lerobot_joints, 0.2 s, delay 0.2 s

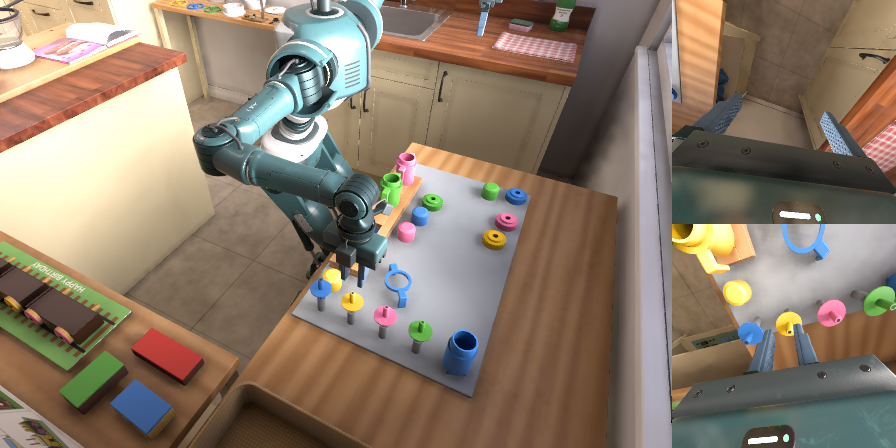R joints 100 102 -99 95 -92 91 -85, 301 -591 143, 0 1 -100, 98 -20 0, 27. L joints -22 126 27 89 123 -92 15, 430 416 341, 0 0 -100, 0 100 0, 110. Torso joints 365. Base. Camera 441 -1120 791, -23 70 -68, 95 32 0
{"right_j1.pos": 99.8, "right_j2.pos": 102.1, "right_j3.pos": -99.1, "right_j4.pos": 95.0, "right_j5.pos": -91.5, "right_j6.pos": 90.6, "right_j7.pos": -85.5, "right_grip.pos": 24, "left_j1.pos": -21.6, "left_j2.pos": 125.8, "left_j3.pos": 27.4, "left_j4.pos": 88.8, "left_j5.pos": 122.9, "left_j6.pos": -91.7, "left_j7.pos": 14.6, "left_grip.pos": 100, "t1.pos": 364.5, "forward.pos": 0.0, "left.pos": 0.0, "turn_left.pos": 0.0}

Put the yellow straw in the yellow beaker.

{"right_j1.pos": 98.9, "right_j2.pos": 100.9, "right_j3.pos": -99.8, "right_j4.pos": 91.6, "right_j5.pos": -91.6, "right_j6.pos": 88.7, "right_j7.pos": -87.6, "right_grip.pos": 24, "left_j1.pos": -21.6, "left_j2.pos": 125.8, "left_j3.pos": 27.4, "left_j4.pos": 88.8, "left_j5.pos": 122.9, "left_j6.pos": -91.7, "left_j7.pos": 14.6, "left_grip.pos": 100, "t1.pos": 364.5, "forward.pos": 0.0, "left.pos": 0.0, "turn_left.pos": 0.0}
